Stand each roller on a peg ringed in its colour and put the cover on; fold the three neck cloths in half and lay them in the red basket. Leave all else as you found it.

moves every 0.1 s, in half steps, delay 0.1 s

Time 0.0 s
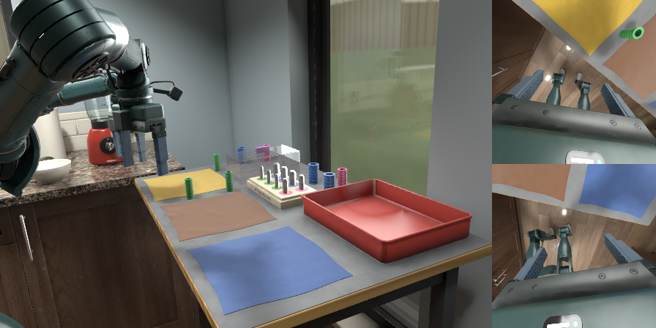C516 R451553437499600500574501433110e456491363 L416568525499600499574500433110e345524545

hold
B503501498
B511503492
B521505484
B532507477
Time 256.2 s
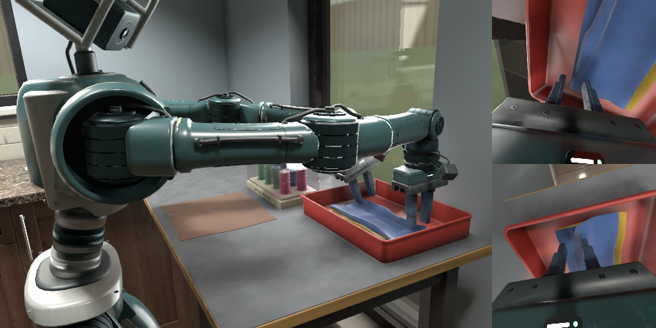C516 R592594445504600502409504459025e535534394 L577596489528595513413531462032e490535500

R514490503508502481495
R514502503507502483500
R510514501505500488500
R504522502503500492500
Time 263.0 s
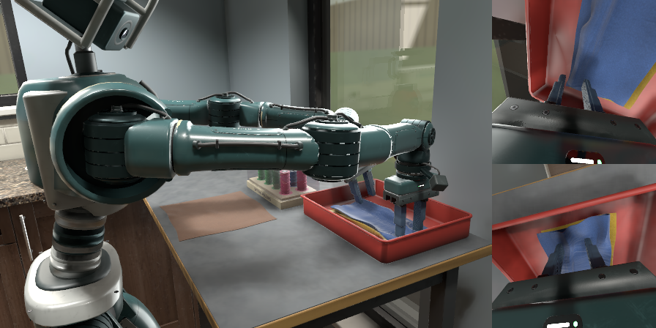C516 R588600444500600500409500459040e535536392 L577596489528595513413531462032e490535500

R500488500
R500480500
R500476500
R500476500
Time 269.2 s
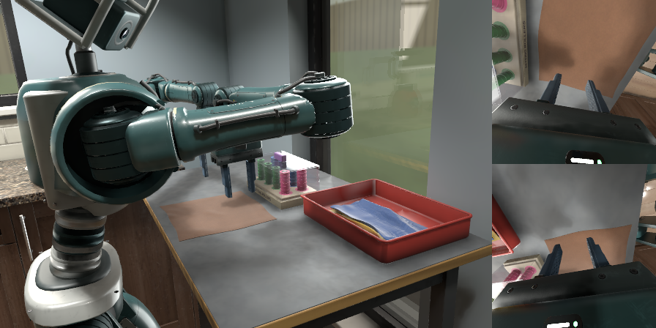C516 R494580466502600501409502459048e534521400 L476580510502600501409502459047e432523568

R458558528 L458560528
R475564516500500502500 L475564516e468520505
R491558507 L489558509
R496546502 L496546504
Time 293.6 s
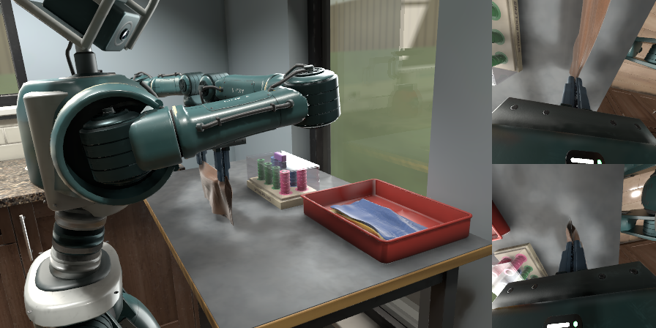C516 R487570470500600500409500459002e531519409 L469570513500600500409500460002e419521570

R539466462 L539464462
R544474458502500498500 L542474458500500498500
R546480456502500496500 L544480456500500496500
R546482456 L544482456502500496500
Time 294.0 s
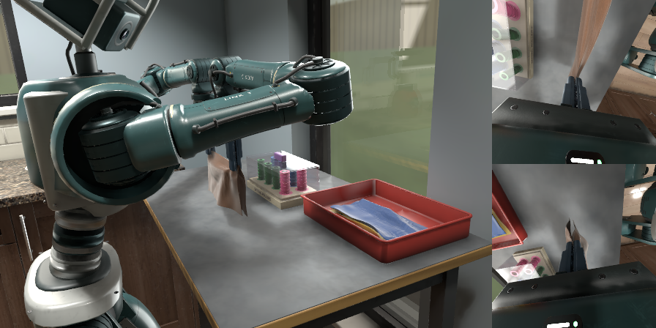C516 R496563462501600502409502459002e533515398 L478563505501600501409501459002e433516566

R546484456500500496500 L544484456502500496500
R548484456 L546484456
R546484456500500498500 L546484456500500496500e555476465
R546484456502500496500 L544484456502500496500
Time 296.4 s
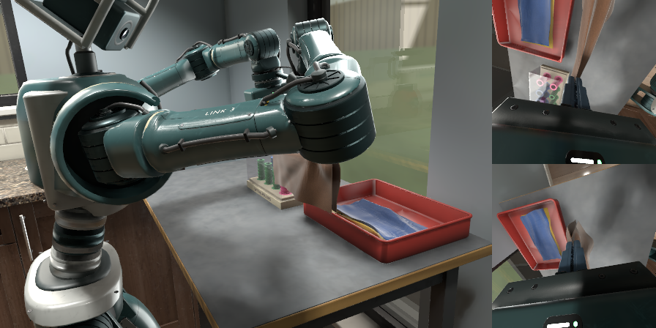C516 R542550430513599506410515460002e527517355 L523550473513599506410515460002e474503533

R567500510503500490500 L567500512505500490500
R566502514505500490500 L568502516505500490500
R566502518505500490500 L566502520505500490500e510502481
R566502518505500490500 L566502520505502492500e510500479
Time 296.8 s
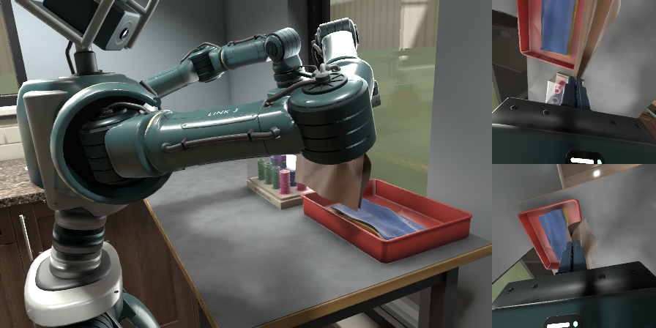C516 R557551433520598509411522460002e528518357 L538550476520598509411522460002e478504527

R566502518503500490500 L566502522505502490500
R566504518503500490500 L566504522503500490500
R564504520505500492500 L566504522505500490500
R566506518505502490500 L566504522505500490500
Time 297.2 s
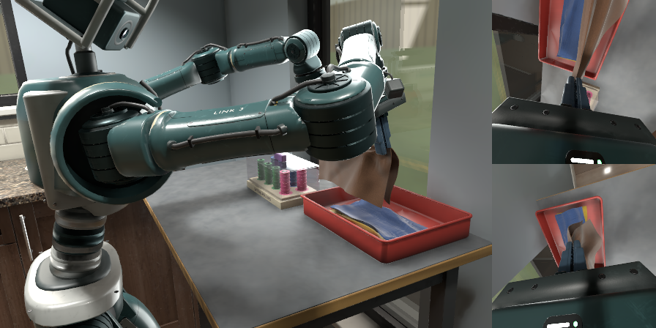C516 R572551437527596512413529461002e530519362 L552551480527596512412529461002e480506522

R566508518505502490500 L566508520505500490500
R562514521505500490500 L564514522505500490500
R560522521505500488500 L562522525505500488500
R558526521505500488500 L558528525505500488500
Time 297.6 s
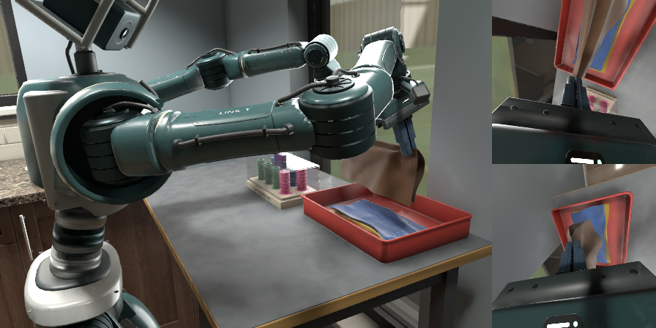C516 R586554441533593515415537462002e532520368 L566553484533593515415537462002e484509515

R552530520505500490500 L552532524505498490500e510518475
R546534518503500490500 L546532522505498490500
R539530515503502492500 L540530519505500492500
R531528513503502494500 L532528517503500492500
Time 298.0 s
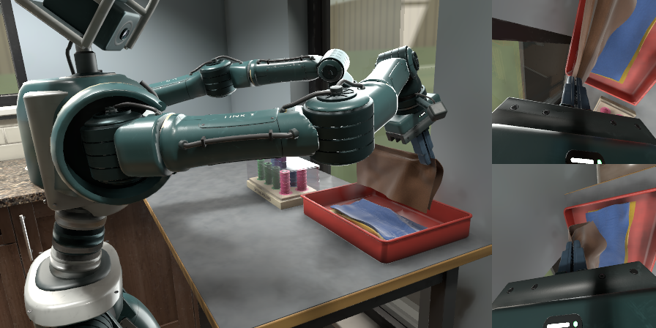C516 R597560446540590518418544463002e534524373 L577560488540590518418544463002e487514510

R525522510503500494500 L525524514503500494500
R519516508501500494500 L519518512504500496500
R512512505 L513512509
R508508503 L508508505502500498500
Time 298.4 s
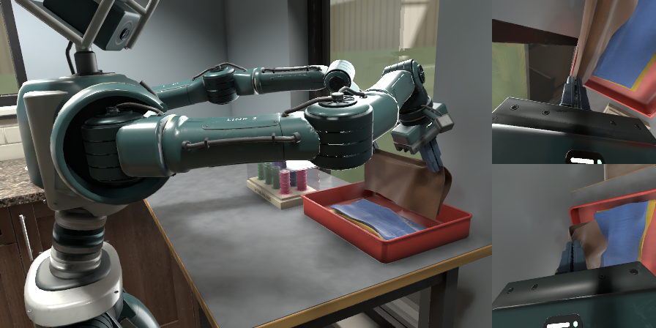C516 R602565448544588519420548464002e534527376 L582565491543588520420548465002e488518506

R504502502502500498500
hold
hold
hold
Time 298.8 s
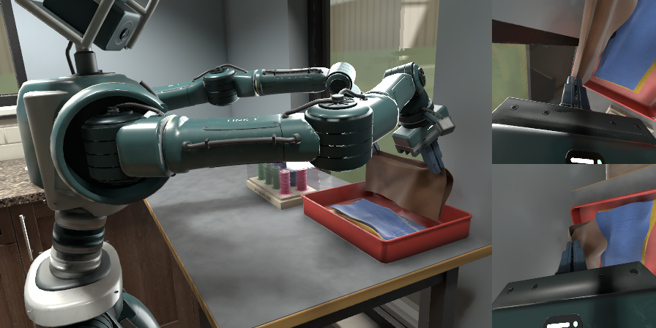C516 R602566448544587520420549464002e534527377 L583565491544587520420548465002e488519506

hold
hold
hold
hold
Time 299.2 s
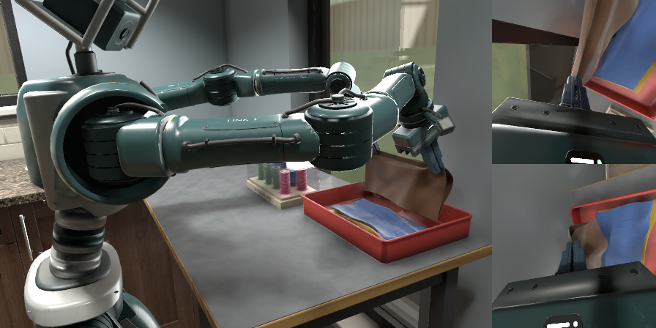C516 R602566448544587520420549464002e534527377 L583565491544588520420548465002e488519506

hold
hold
hold
hold
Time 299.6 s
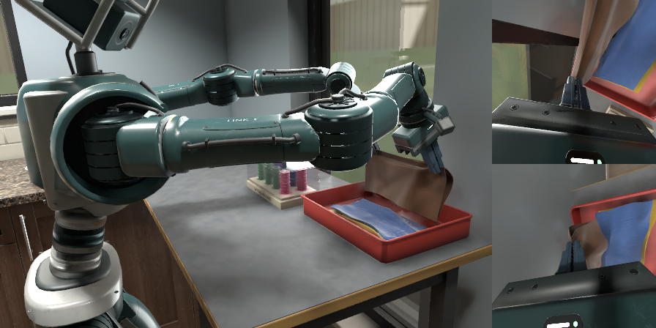C516 R602566448544587520420549464002e534527377 L583565491544588520420548465002e488519506

hold
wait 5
R500502498 L498502502
R500504498 L498504502
R500510496 L498508502
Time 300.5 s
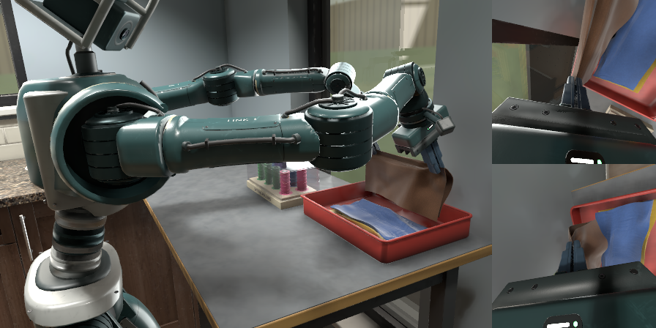C516 R602566448544587520420549464002e534527377 L583566491544587520420548465002e488519506

R499512494 L496512502
R499514494 L494514503
R499514494 L494514503
R499512494 L496510504
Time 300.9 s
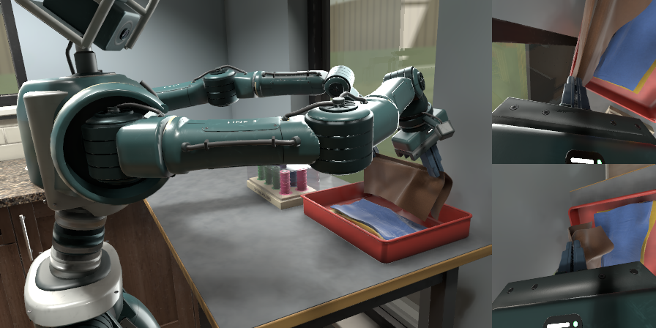C516 R602568448544587521420549464002e534528376 L582568491544587520420548465002e488519508

R501508494 L499508506
hold
hold
hold
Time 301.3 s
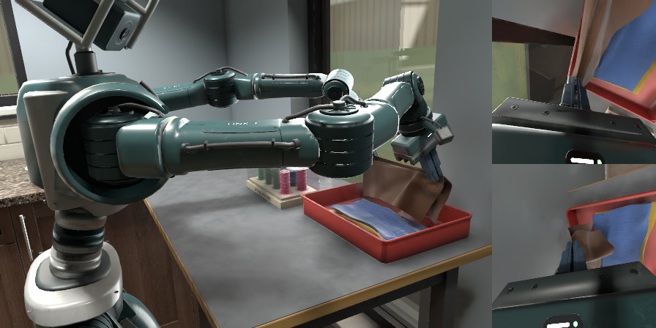C516 R601570448544587521420549464002e534529375 L582569491544588519420548465002e488520508

hold
hold
hold
hold
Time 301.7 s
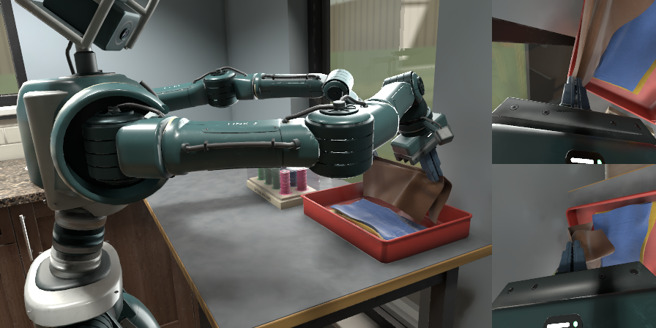C516 R601570448544587521420549464002e534529375 L582569491544588519420548465002e488520508

hold
hold
hold
hold
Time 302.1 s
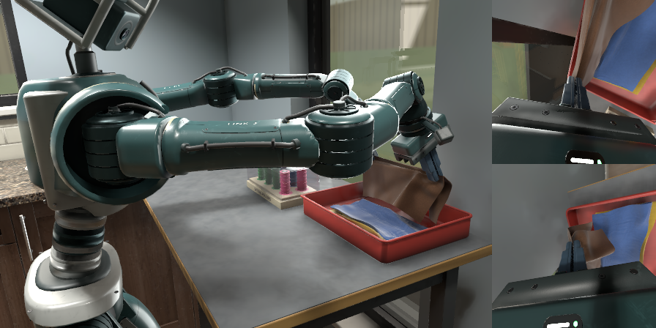C516 R601570448544587521420549464002e534529375 L582569491544588519420548465002e488520508

hold
hold
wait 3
R502500496498502500500 L500500504
R502500498 L500498502500498502500
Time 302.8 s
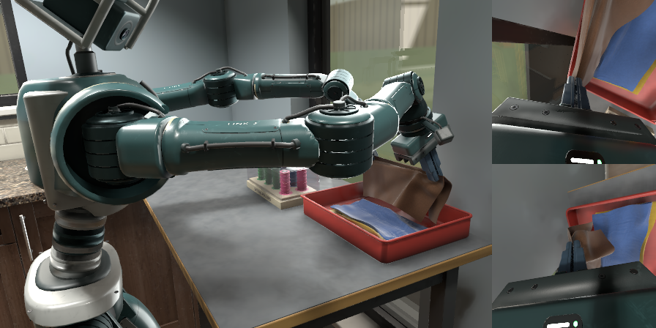C516 R601570448544587521420549464002e534529375 L582569491544588519420548465002e488520508

R500498502498502502500 L500498498
R498496504496502504500 L502498496498500504500
R498496504 L502498496
R498500504498500502500 L502500496500500502500
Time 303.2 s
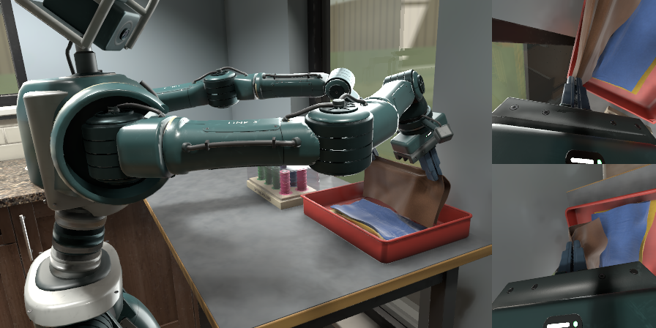C516 R601569448542589519419546464002e534528377 L582569491543589519419547464002e489520506

hold
hold
hold
hold
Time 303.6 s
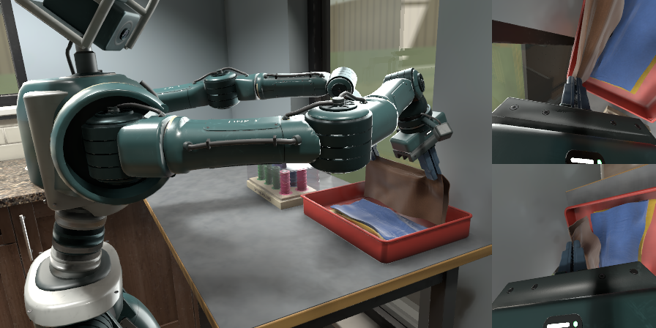C516 R601569449541589518419545464002e534528378 L582569490542589519419546464002e489521505

hold
hold
hold
hold
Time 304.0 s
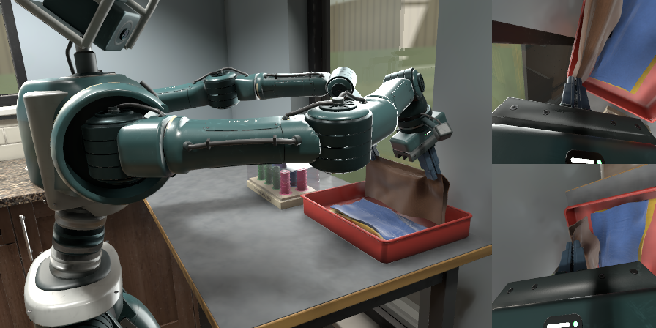C516 R601569449541589518419545464002e534528378 L582569490542589519419546464002e489521505

hold
hold
hold
hold
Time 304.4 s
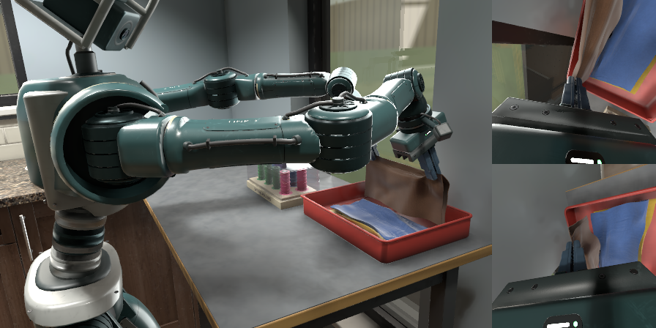C516 R601569449541589518419545464002e534528378 L582569490542589519419546464002e489521505

hold
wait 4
R498502498 L498502498
R496504498 L496506496498500500500
R492510497500500502500e497498490 L492510497498500502500
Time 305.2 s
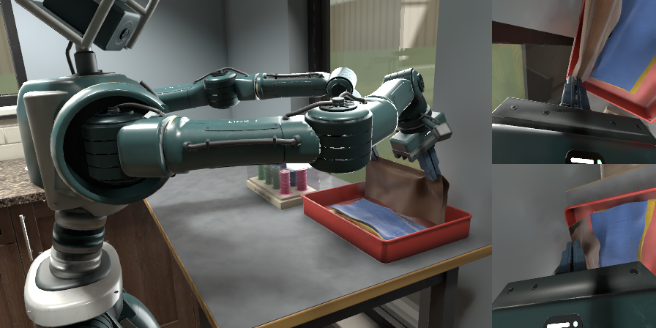C516 R601569448541589518419545464002e534528378 L582569490542589519419546464002e489521505

R488516495 L488514495
R485518491500500502500 L485520493500500502500
R481520490498500502500 L481522492498500502500
R479520490498500502500 L479520492498500502500
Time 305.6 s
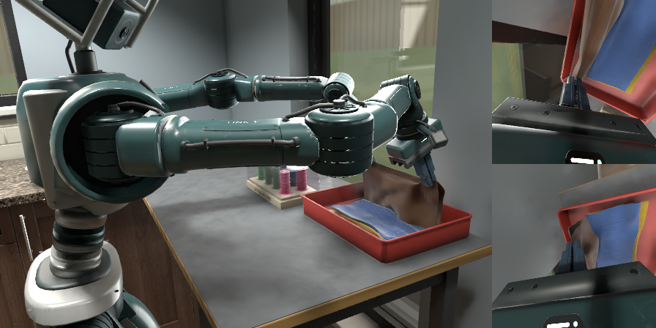C516 R598573447540590518418544464002e534529375 L579573488540590518418544464002e488521508

R479520492498500502500 L479520492498500502500
R479520492 L479520490
R479520490500500502500 L479518490500500502500
R479518490500500502500 L479518490
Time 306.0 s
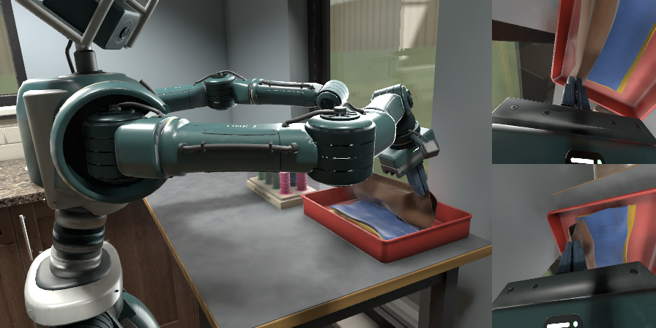C516 R593577445539591517417542463002e533531371 L574577486539590517417543463002e487522512

R479518490498500502500 L479518490498500502500
R479520490498500502500 L479518492498500502500e499500510
R479520490 L479520492500500502500e499500508
R479518490500500502500 L479518490500500502500e497498508
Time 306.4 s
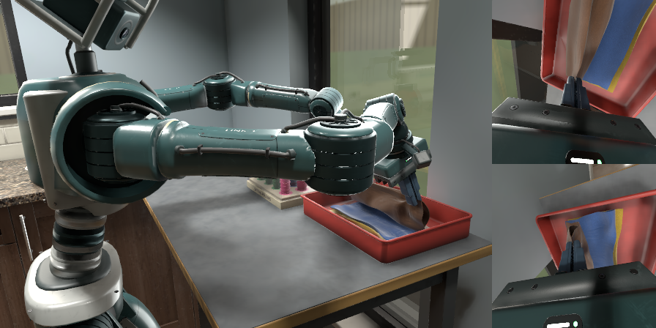C516 R588582443537591517417541463002e532532368 L570581484538591517417541463002e487523515

R479518492498500502500 L479520490498500502500e497502510
R479520492498500504500 L479520490498500502500
R479520492 L479520490498500504500
R479520490498500502500 L479520492
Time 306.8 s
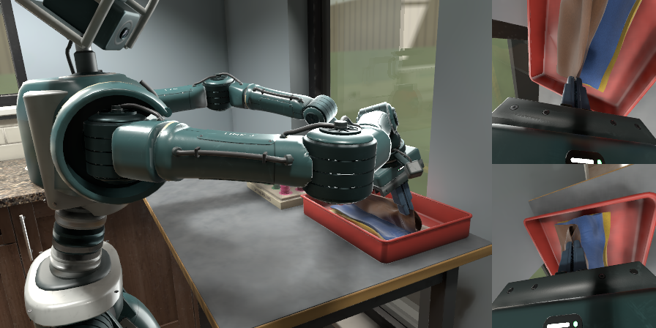C516 R584586441535592516416539463002e531534365 L565586482536592516416539463002e486523517

R479520490498500502500 L479520492498500502500
R479520492 L479520492498500502500
R481520490498500502500 L479520490
R481518490498500504500 L481520490500500504500
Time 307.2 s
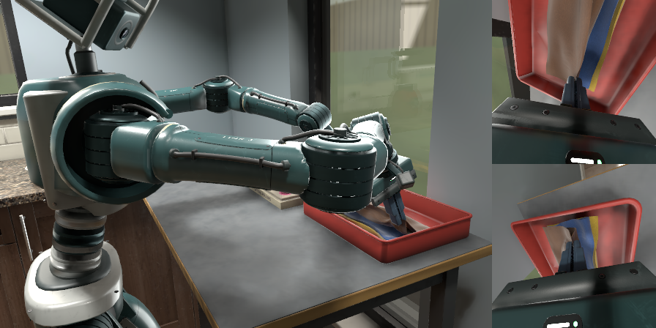C516 R579590439534593515415538462002e530535362 L560590480534593515415537462002e485525519

R481518492 L483518491
R486514495500500502500 L485514493498500502500
R490510495498500504500 L488510495498500502500
R492506497 L494506497498500502500
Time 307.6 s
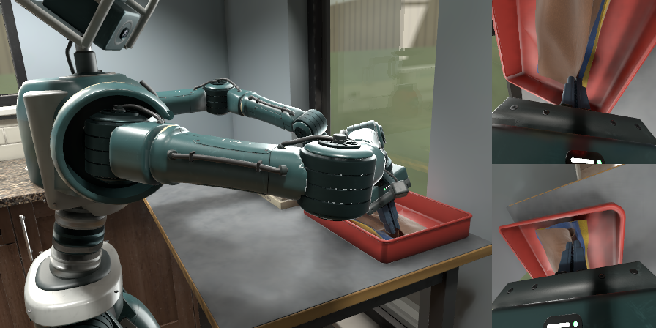C516 R575594437532594515415535462002e529537359 L557594479532594515415535462002e485527520

R496506498 L496504498
hold
hold
hold
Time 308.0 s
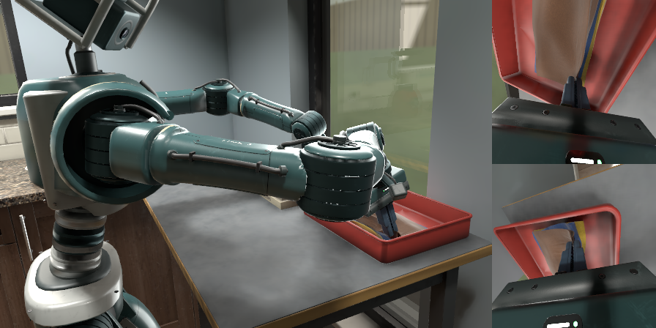C516 R574595437531594514414534462002e529537359 L556594478532594514414535462002e485527521

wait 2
R496500498 L498502498500500502500
R494502497498500502500 L494504497
R492506497498500504500 L492504495498500502500
R490506497498500504500 L492506497498500504500
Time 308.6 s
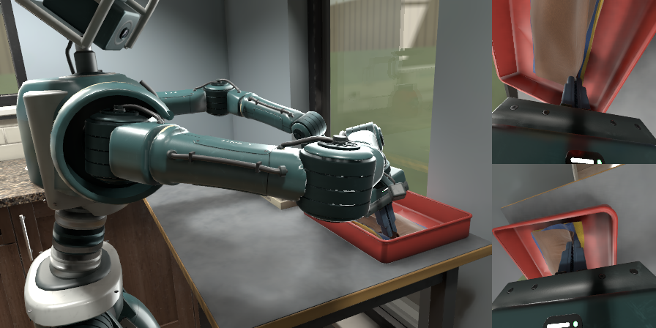C516 R574595436530594514414533461002e529537359 L555595478531594514414534462002e485527520

R492506497 L492506497498500504500
R494504497498500502510 L494504497498500502510
R496502498500500502507 L496502498500500502507
R498500500500500500508 L496502500500500500512
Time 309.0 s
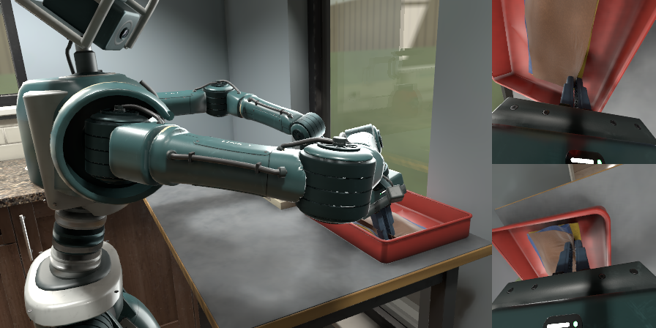C516 R572596436528595513413531461012e529537359 L553596477528595513413531461009e485528521

R498500498500500500500 L496500498500500500500
R496500498500500500509 L498500500500500500512
R498498498 L498498498
R498496500 L500496500
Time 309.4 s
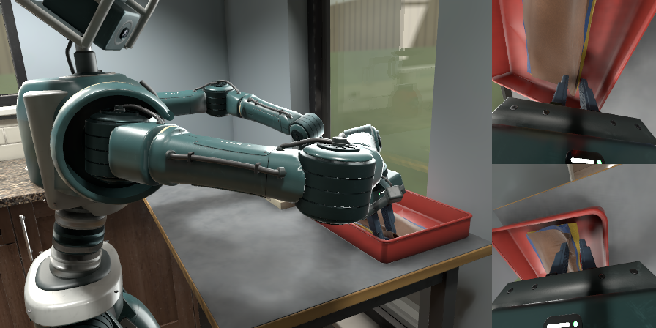C516 R571596435528595513413531461021e529537358 L553596477528595513413531462022e485528521

L500496500
hold
hold
hold
R500496500 L500494500
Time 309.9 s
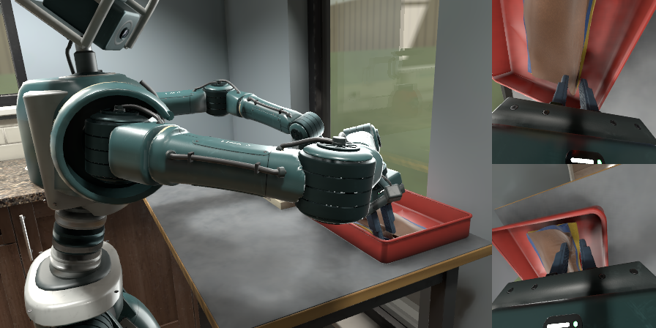C516 R571596435528595513413531461021e529537358 L553595477528595513413531462022e485528521

R500488500500500500503 L500488500500500500503
R500476500500500502500 L500478500
R498468498498500502505 L498468498498500502505
R496456496498500502500 L496456498e498474502
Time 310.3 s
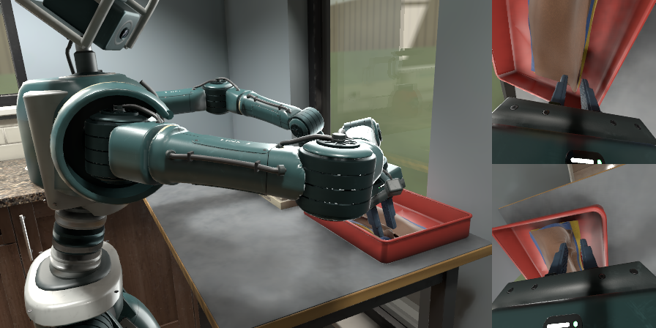C516 R571592435527595513413530461029e529536358 L552592477528595513413531462029e485526521

R495446494500500502515 L492448499498500504515e496466502
R491444491500500504500e499470494 L488444497
R487444487498500504524 L484442495498500504524
R484444483496500504500 L481444494498500504500
